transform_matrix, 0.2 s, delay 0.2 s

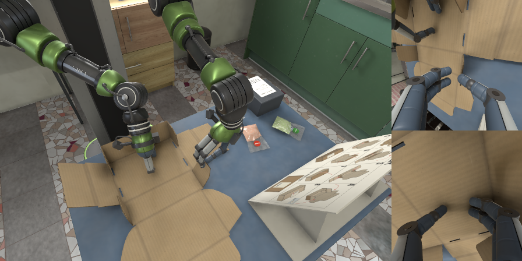R 459 15 18, 2 7 -100, -95 30 1, 39, tips 0 -27 143, 12 31 144, -12 29 146. L 575 145 84, 0 -50 -86, 3 86 -50, 11, tips 0 10 142, 12 -18 146, -12 -18 147. Base. Camera 852 -83 640, -53 36 -77, 53 85 3
right matrix: -0.302 -0.953 0.018 0.459 -0.950 0.303 0.074 0.015 -0.076 0.005 -0.997 0.018; gripper: 0.039; thumb: 0.000 -0.027 0.143; index: 0.012 0.031 0.144; middle: -0.012 0.029 0.146
left matrix: -1.000 0.027 0.000 0.575 0.023 0.864 -0.502 0.145 -0.013 -0.502 -0.865 0.084; gripper: 0.011; thumb: 0.000 0.010 0.142; index: 0.012 -0.018 0.146; middle: -0.012 -0.018 0.147
base: 0.000 0.000 0.000

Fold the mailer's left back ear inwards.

right matrix: -0.304 -0.952 0.025 0.459 -0.949 0.305 0.083 0.014 -0.086 0.002 -0.996 0.005; gripper: 0.048; thumb: 0.000 -0.033 0.145; index: 0.012 0.033 0.147; middle: -0.012 0.032 0.146
left matrix: -0.991 0.079 0.110 0.570 0.026 0.909 -0.416 0.078 -0.133 -0.410 -0.902 0.076; gripper: 0.014; thumb: 0.000 0.014 0.144; index: 0.012 -0.019 0.146
